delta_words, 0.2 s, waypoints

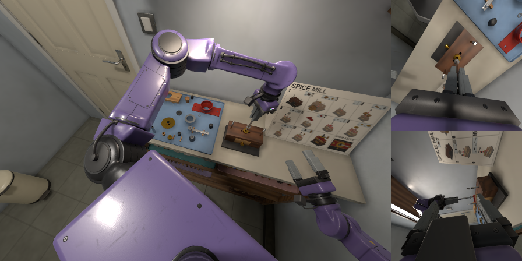R 395 484 174, -14 0 99, 0 100 0, 94. L 262 462 360, 0 100 -1, -23 1 97, 7. Base. Head 40 58. Camera 662, 0 85 53, 100 0 0

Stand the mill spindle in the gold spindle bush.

R right 0 L left 1 down 2 tipaway 0 close 7 B500500500
